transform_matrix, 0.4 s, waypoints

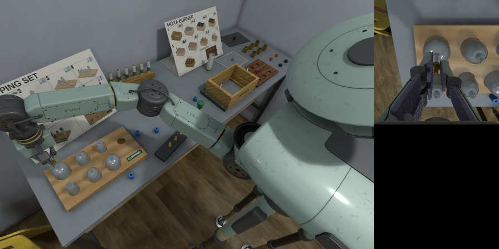R 661 471 947, 0 0 -100, 1 -100 0, 10. Base. Camera 164 408 1610, 39 -48 -79, -68 -73 11
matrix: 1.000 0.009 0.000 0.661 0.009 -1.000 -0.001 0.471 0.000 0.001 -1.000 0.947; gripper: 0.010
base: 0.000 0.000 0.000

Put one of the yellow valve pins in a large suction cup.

matrix: 1.000 0.009 0.005 0.662 0.009 -1.000 -0.001 0.471 0.005 0.001 -1.000 0.942; gripper: 0.008
